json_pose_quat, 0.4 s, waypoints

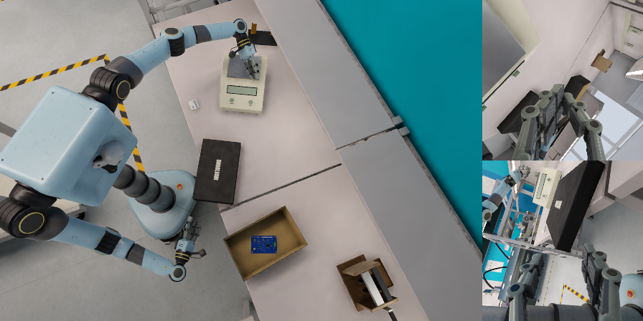R 395 -49 852, -18 96 -19, 42 -9 -90, 52. L 393 685 1008, 64 -54 -54, 64 0 77, 0. Camera 649 -56 2103, -13 28 -95, 92 40 -1
{"right": {"position": [0.395, -0.049, 0.852], "rotation": [0.633, -0.737, -0.227, -0.070], "gripper": 0.052}, "left": {"position": [0.393, 0.685, 1.008], "rotation": [0.469, 0.700, 0.529, 0.106], "gripper": 0.000}}

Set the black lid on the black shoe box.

{"right": {"position": [0.391, 0.015, 0.842], "rotation": [0.661, -0.737, -0.121, 0.075]}, "left": {"position": [0.318, 0.797, 0.988], "rotation": [0.239, 0.729, 0.633, 0.104]}}
